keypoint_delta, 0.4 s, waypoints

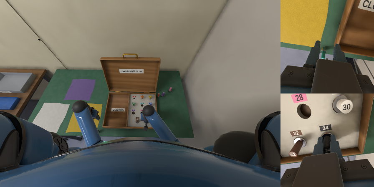R 52 821 217, 0 100 0, 100 0 0, 18. L -336 757 218, 1 100 0, 100 -1 -1, 35. Base. Head 0 60. Camera 874, 0 87 50, 100 0 0

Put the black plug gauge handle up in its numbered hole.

R500500500484500500516500500 L501499501498501498498500498 B500500500
